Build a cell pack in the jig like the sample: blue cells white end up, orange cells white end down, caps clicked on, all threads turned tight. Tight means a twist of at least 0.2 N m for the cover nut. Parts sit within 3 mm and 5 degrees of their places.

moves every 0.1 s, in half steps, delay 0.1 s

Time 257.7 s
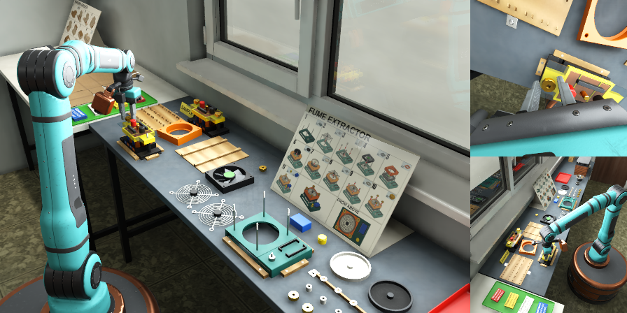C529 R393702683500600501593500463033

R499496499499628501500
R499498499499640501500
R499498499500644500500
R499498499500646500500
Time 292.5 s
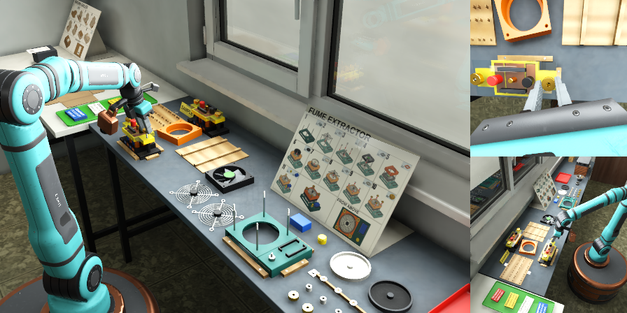C529 R416699650517597519575500434025

R499514499
R499514499
hold
hold
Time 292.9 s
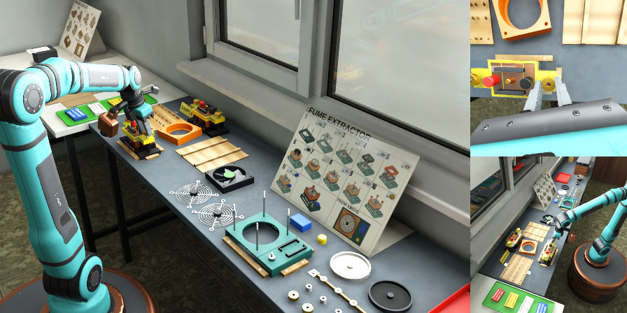C529 R416701650517597519575500434025

hold
R499500499500500500513
hold
hold
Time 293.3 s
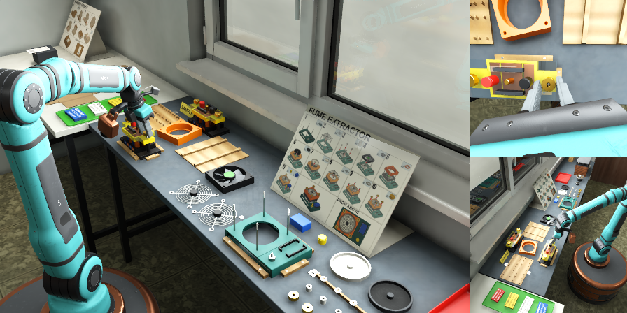C529 R416702650517597519575500434038

hold
R500496497497500503500
R497492497492500506500
R499490499485500513500
R499492499477500522500
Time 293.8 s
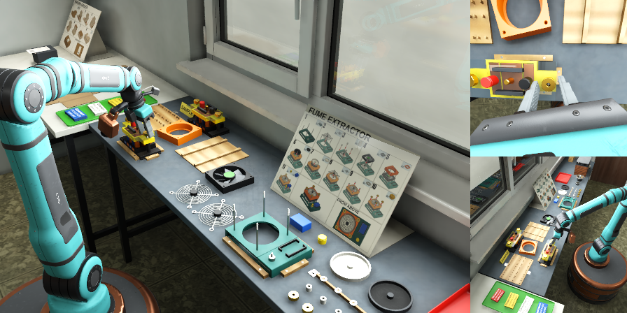C529 R416702650516597518575500434038

R499496499474500525500
R499500499476500524500
R499502499482500516500
hold
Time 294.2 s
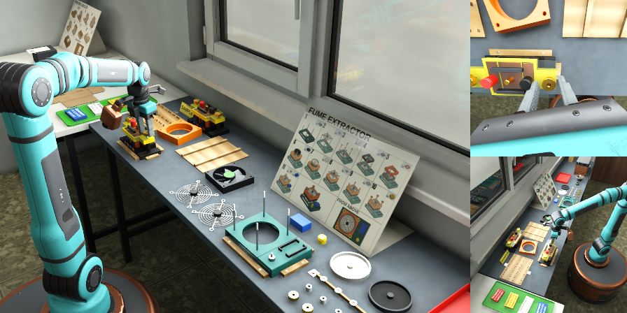C529 R416701650504600505575501434038

hold
hold
hold
R500498497499546499462
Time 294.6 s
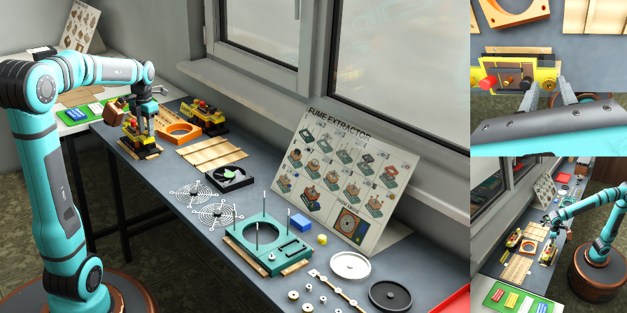C529 R416701650500600500575500434038

R500498497499590499500
R499498499500626500500
R499498499500638500500
R499498499500642500500
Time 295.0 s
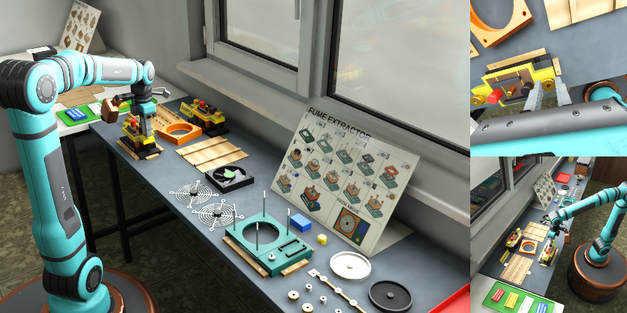C529 R416702650500600500545500410025

R499498499500638500500
R497498500500612500500
R497498500501584499500
R497498500501562499500
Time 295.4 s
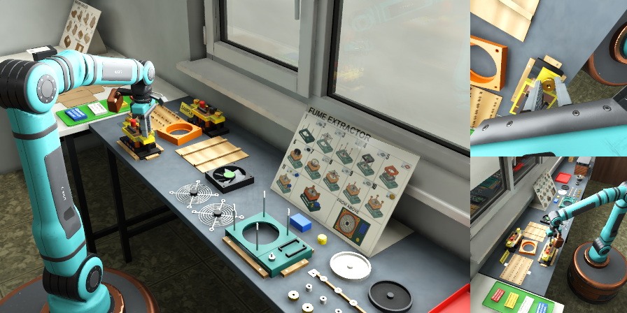C529 R416702650500600499471499404025

R497498500503552500500
R497498500501548501500
R497498500501552501500
R497498500503576500500
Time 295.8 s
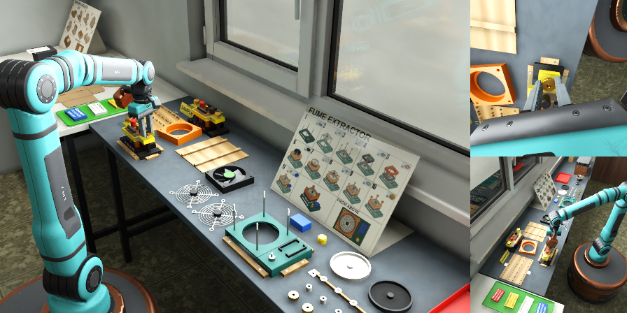C529 R416702650500600499441500419025

R497498500503606500500
R497498500501628499500
R499498501501632499500
R499498501501610499500
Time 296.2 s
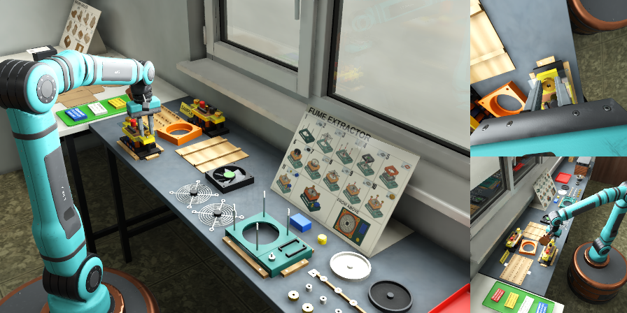C529 R416702649500600499409500460025

R499498501501584499500
R497498500501562499500
R497498500501552499500
R497498500501548499500
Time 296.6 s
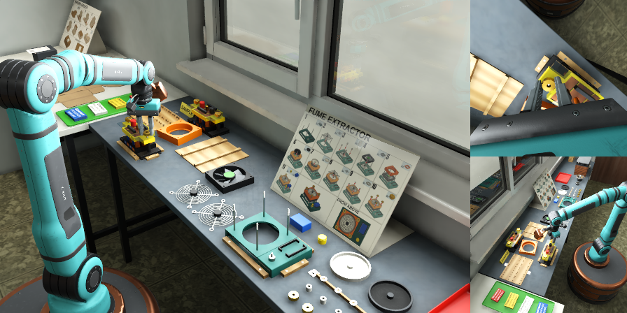C529 R416702650500600499401500513025

R497498500501552499500
R499498501501576499500
R499498501501606499500
R499498501501628499500
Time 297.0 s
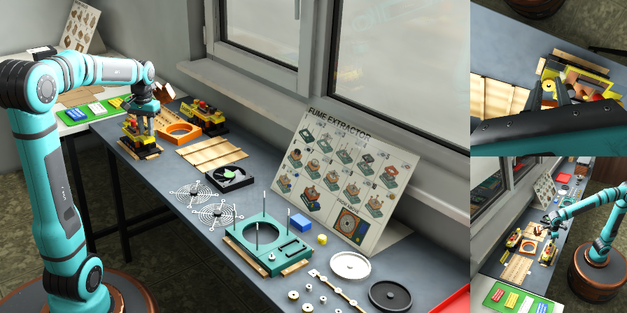C529 R416702650500600500410500543025

R500498500501638499500
R499498499500640500500
R499498499500636500500
R499498499500612500500
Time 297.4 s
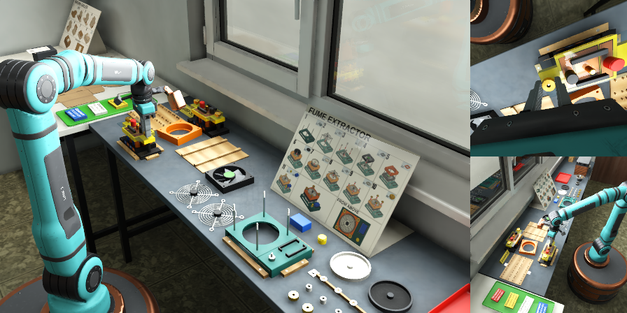C529 R416702650500600500463500593025

R499498499500584500500
R499498499500562500500
R499498499500552500500
R500498497500548500500
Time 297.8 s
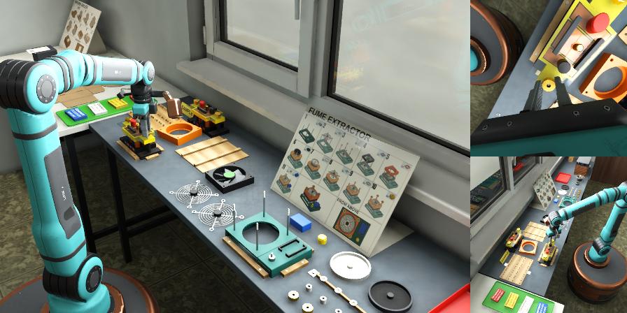C529 R416702650500600500517500599025

R500498497500552500500
R500498497500578500500
R500498497500606500500
R500498497500628500500
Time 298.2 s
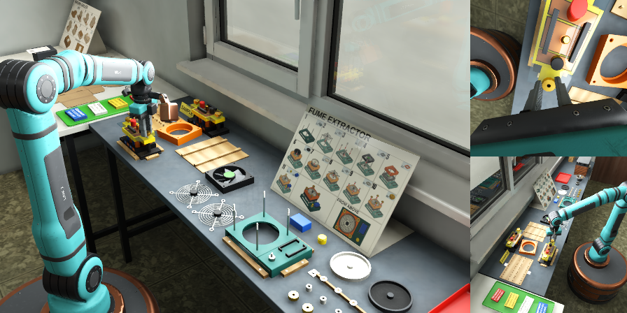C529 R416702650500600500547500588025

R500498497500638500500
R498498496500642500500
R498498496500634500500
R498498496500598500500
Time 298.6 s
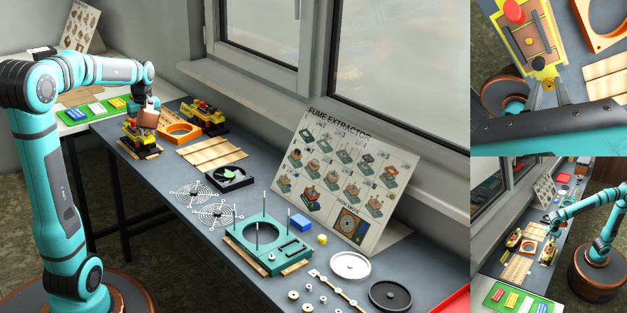C529 R416702650500600500594500533025

hold
hold
hold
hold
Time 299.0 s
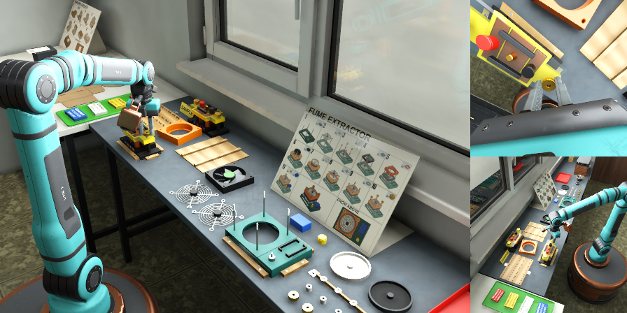C529 R416702650500600500600500491025

hold
R499498499500454500510
R499498499500408500508
R499498499500372500500
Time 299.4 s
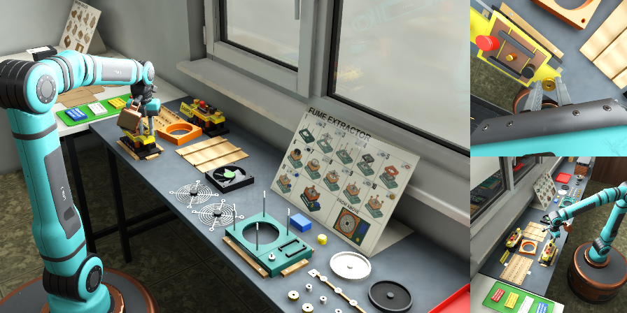C529 R416702650500600500600500496030

R499498499500358500500
R500498497500354500500
R500498497500354500500
R500498497501354499500
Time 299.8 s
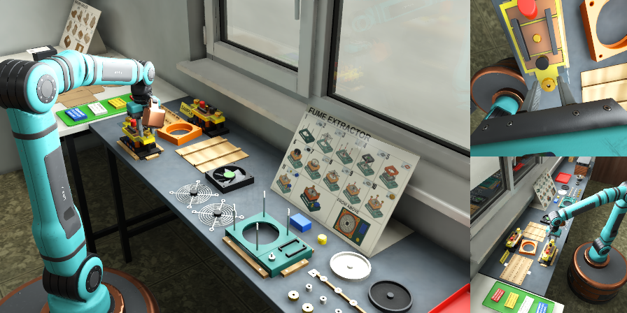C529 R416702650499600500576500565033

R497498497501354499500
R497496497501354499500
R499496499501354499500
R499496499501354499500
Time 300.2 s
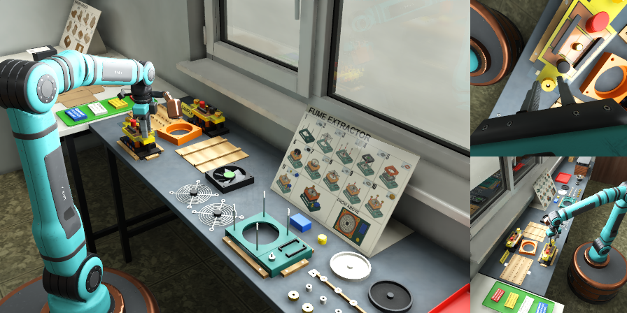C529 R416702650500600500504500600033

R500498497500352500500
R500498497500352500500
R500498497500354500500
R499498499501354501500
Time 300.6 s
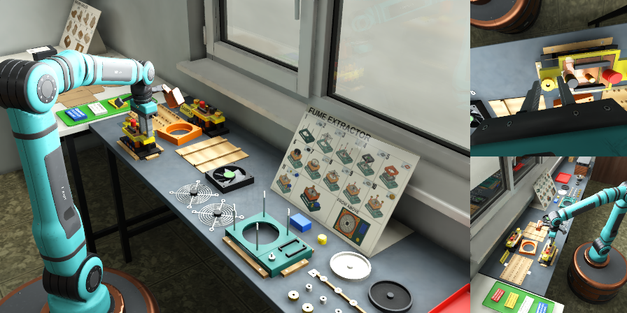C529 R416702650500600499429500570033

R499498499501354501500
R499498499501354501500
R500496497500354500500
R500496497500354500500
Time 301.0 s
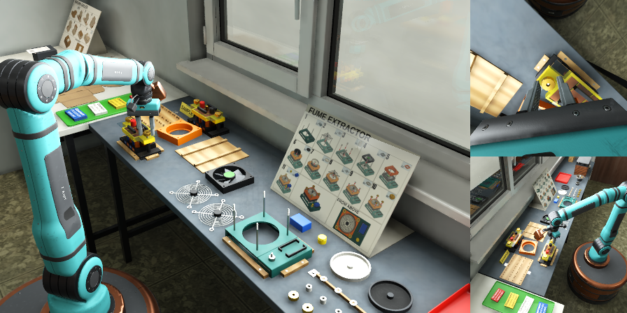C529 R416702650500600500400500495033

R500496497500354500500
R499498499501352501500
R499498499501352501500
R499498499500354500500
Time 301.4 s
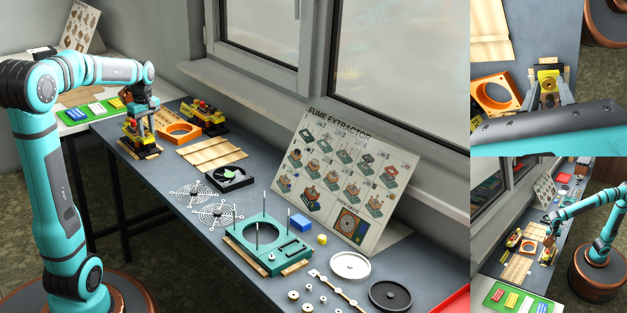C529 R416702650500600500436500423033

R500498497500354500500
R500498497500354500500
R500498497500354500500
R499496499500354500500
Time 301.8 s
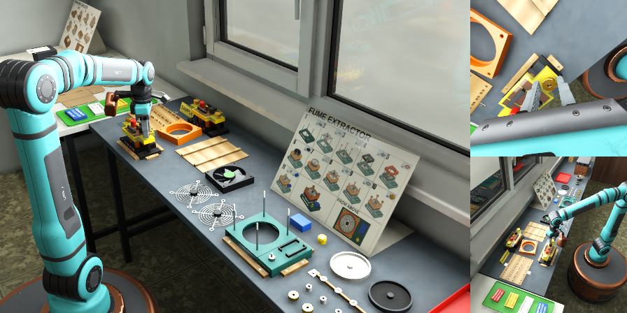C529 R416702650500600500514500401033

R499496499500360500500
R499496499499398499500
hold
hold
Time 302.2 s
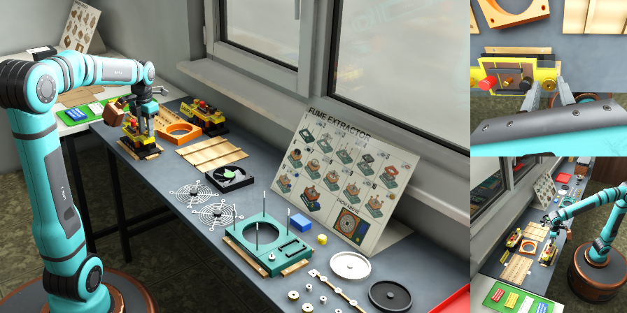C529 R416702650500600500581500442033

R497498497500494500500
hold
hold
R500498497
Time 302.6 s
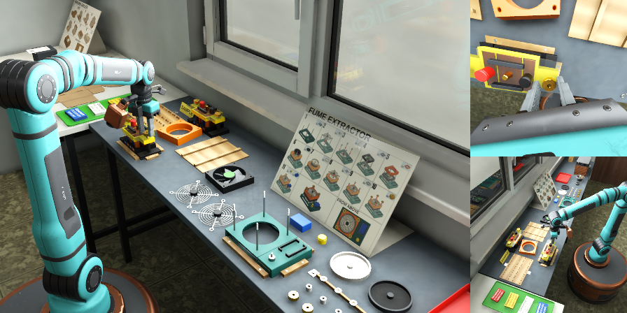C529 R416702650500600500584500446033

hold
R500498497500526500467
R499498499500570500500
R499498499500610500500
R499498499500634500500
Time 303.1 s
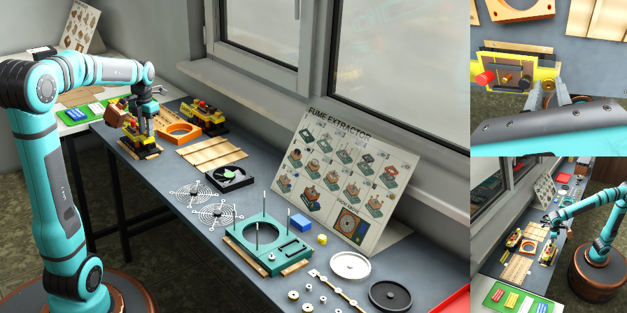C529 R416702650500600500577500436025

R499498499500642500500
R499498499500646500500
R499498499500630500500
R499498499500602500500
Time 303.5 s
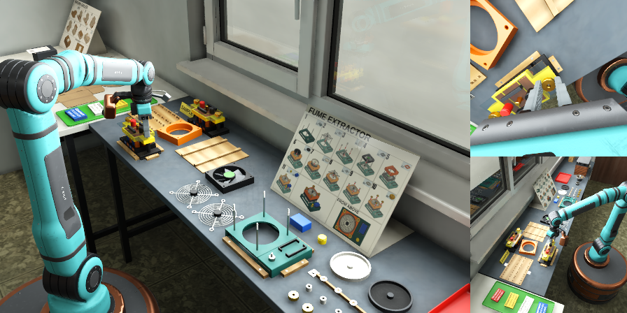C529 R416702650500600500510500401025

R499498499501574499500
R497498500501556499500
R497498500500550500500
R497498500500548500500
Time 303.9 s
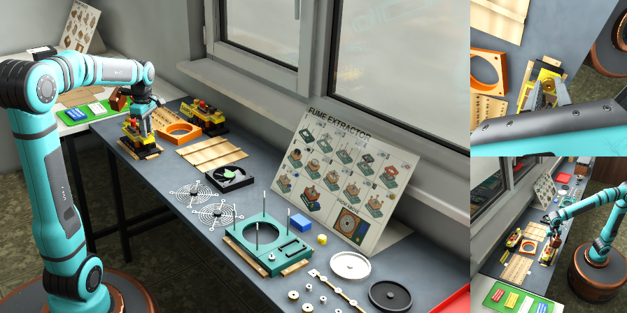C529 R416702650500600500461500408025

R497498500500562500500
R497498500500590500500
R497498500500618500500
R497498500503636500500
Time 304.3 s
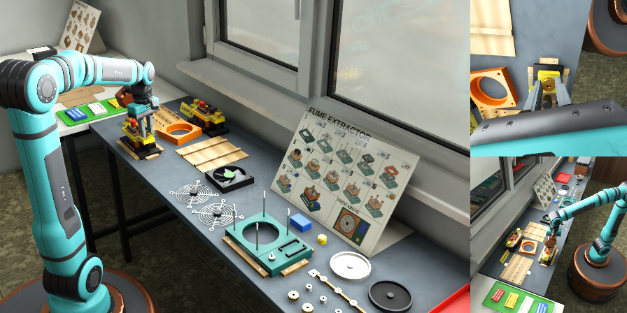C529 R416702650500600499432500427025

R499498501501644499500
R499498501501646499500
R499498501501648499500
R497498500501648499500
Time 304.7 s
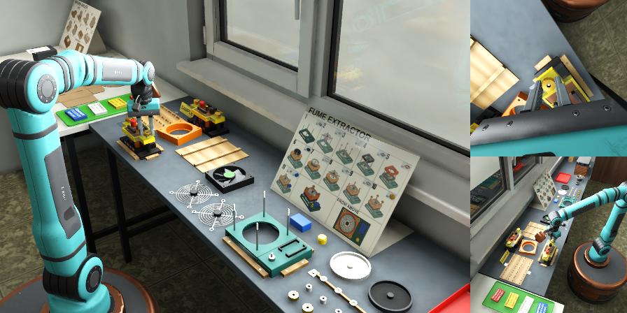C529 R416702650500600499400500507025

R499498499501648499500
R499498499501646499500
R499498499501632499500
R499498499500604500500
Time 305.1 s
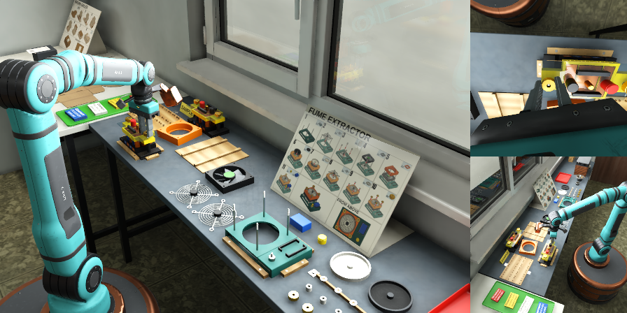C529 R416702650500600500430500571025

R499498499500576500500
R499498499500558500500
R499498499500550500500
R499498499500548500500
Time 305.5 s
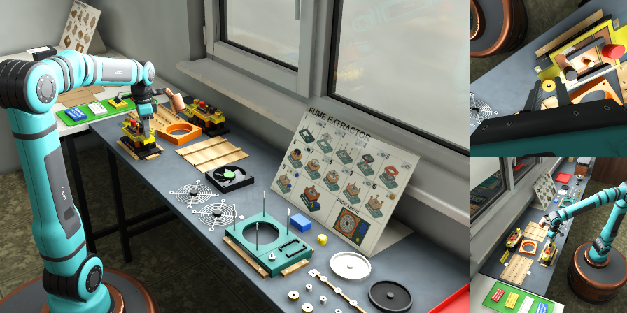C529 R416702650500600500474500597025

R499498499500558500500
R499498499500588500500
R499498499500616500500
R499498499500636500500
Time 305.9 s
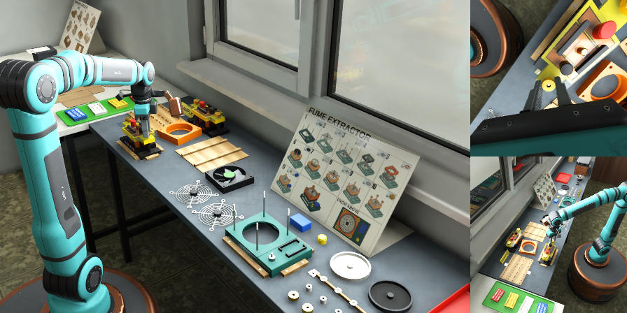C529 R416702650500600500508500600025

R499498499500642500500
R499498499500646500500
R499498499500634500500
R499498499500606500500
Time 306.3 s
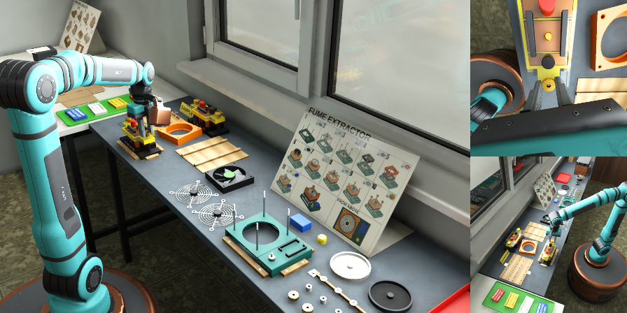C529 R416702650500600500582500557025

R499498499500578500500
R497498497500560500500
R497498497500552500500
R497498497500548500500
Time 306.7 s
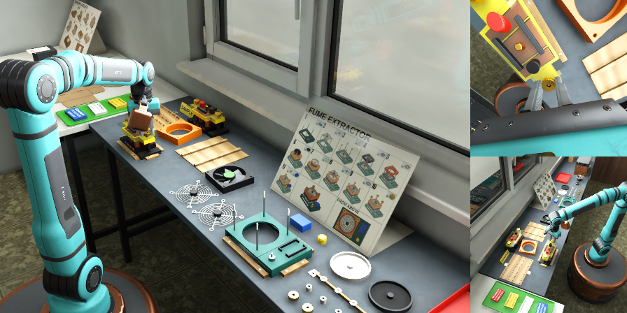C529 R416702650500600500599500514025

R499498499500542500500
R499498499500528500500
hold
hold
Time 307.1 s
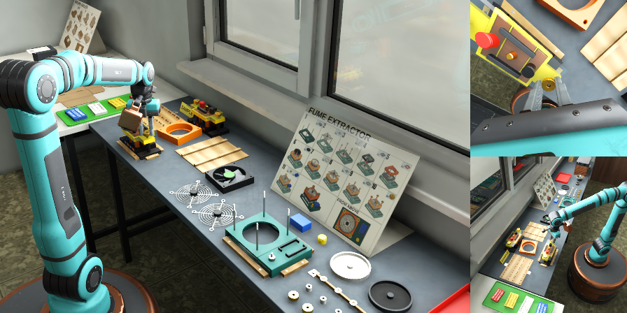C529 R416702650500600500600500494025

hold
R499496499500500500500
R499496499500498500510
R499496499500466500508
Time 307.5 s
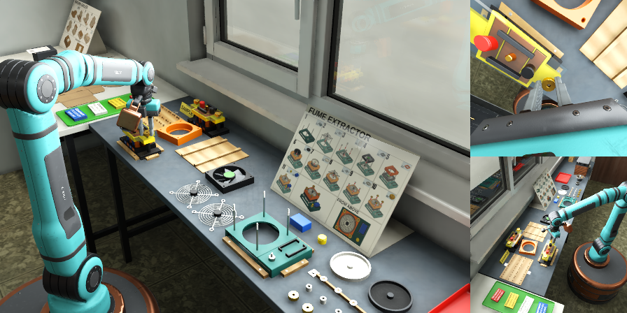C529 R416702650500600500600500491025

R499498499500422500500
R500498497500384500500
R500498497500364500500
R500498497500356500500
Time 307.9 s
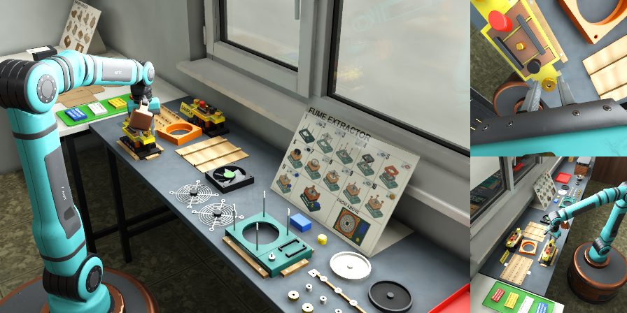C529 R416702650500600500594500533033

R497498497500354500500
R497498497500352500500
R499496499500352500500
R500496497501354499500
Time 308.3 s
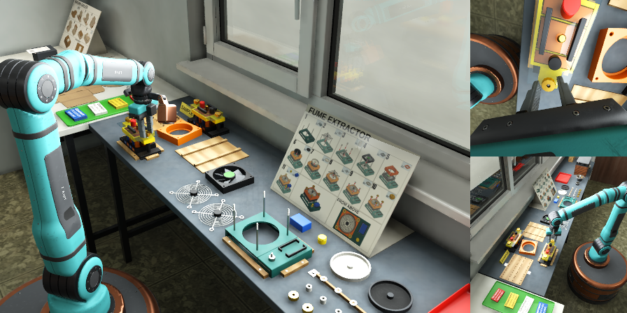C529 R416702650500600499529501596033

R500498497501354499500
R498498496501354499500
R499498499500354500500
R499496499500354500500
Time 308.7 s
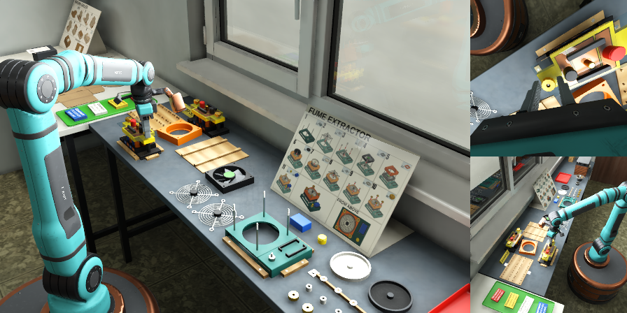C529 R416702650500600500459500591033

R499496499501354501500
R500498497501352501500
R500498497501352501500
R500498497500354500500
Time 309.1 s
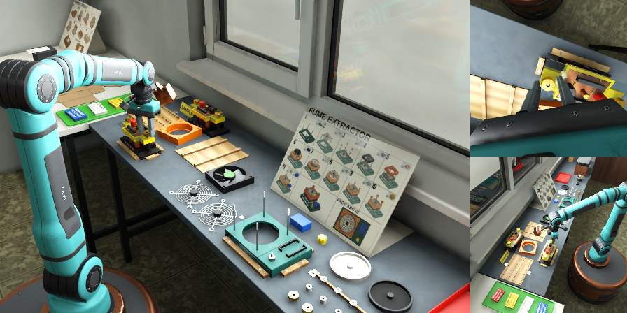C529 R416702650500600500405500531033

R499498499500354500500
R499496499500354500500
R499496499500354500500
R500496497501354501500
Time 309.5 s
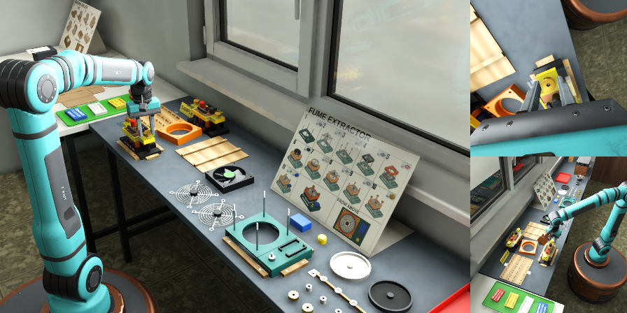C529 R416702650500600500413500451033

R500498497500354500500
R500498497500354500500
R499498499500352500500
R499498499500352500500
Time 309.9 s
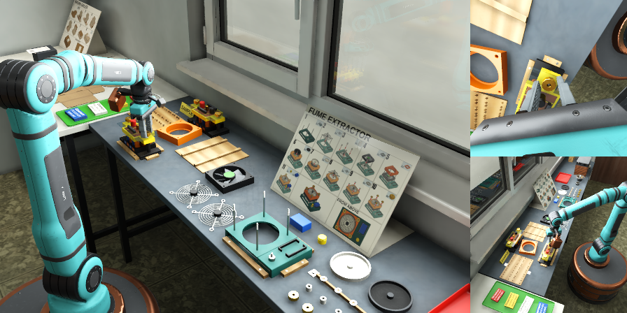C529 R416702650500600500477500403033

R499498499499354501500
R500498497500354500500
R500498497500356500500
R499496499500386500500
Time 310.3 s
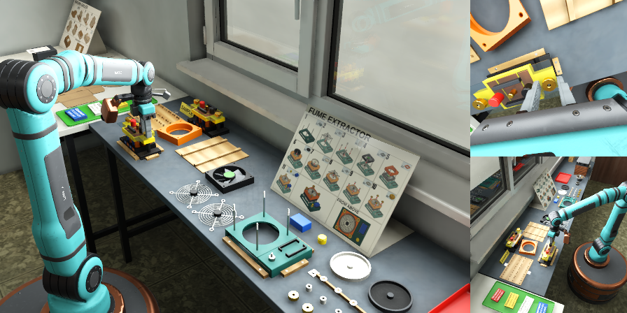C529 R416702650500600500556500417033

R499496499499430499500
hold
hold
hold
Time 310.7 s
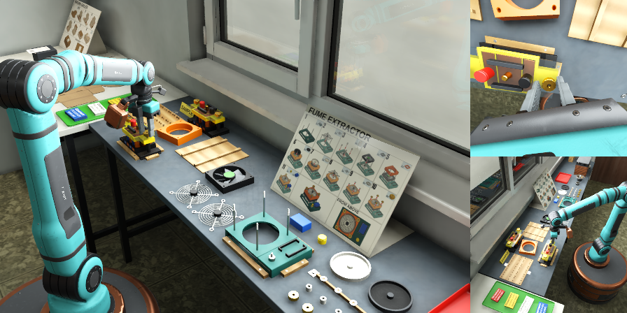C529 R416702650500600500584500446033

hold
R500498497500546500467
R500498497500594500500
R499498499500630500500
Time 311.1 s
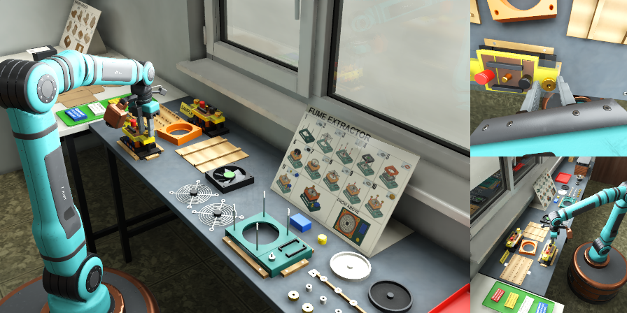C529 R416702650500600500578500437033

R497498497500642500500
R497498497501644501500
R498498496503646500500
R499498499503646500500
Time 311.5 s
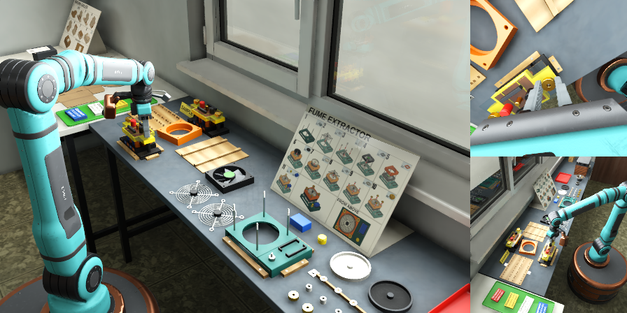C529 R416702650500600499510499401025

R499498499503646500500
R499498499503646500500
R499498499501646499500
R499498499501648499500
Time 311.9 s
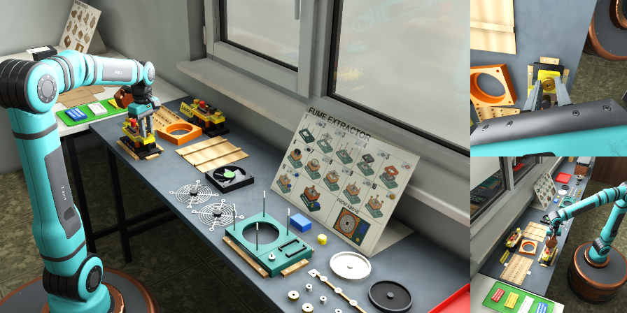C529 R416702650500600499434499425025

R499498499501642499500
R499498499501616499500
R499498499501586499500
R499498499501562499500
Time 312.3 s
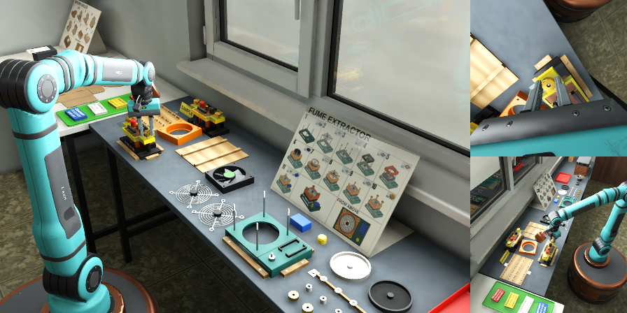C529 R416702650499600500401499490025

R499498499501552499500
R499498499501548499500
R499498499500552500500
R499498499500576500500
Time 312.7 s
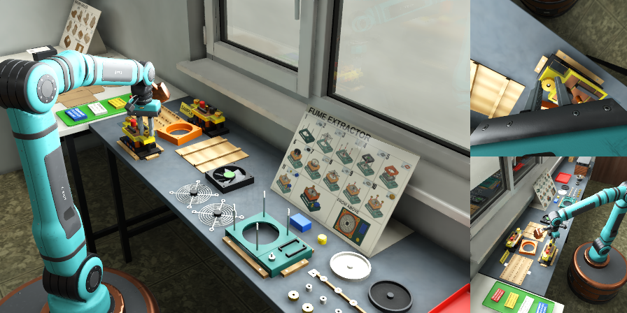C529 R416702650500600500402500521025

R499498499500606500500
R499498499500630500500
R499498499500640500500
R499498499500644500500
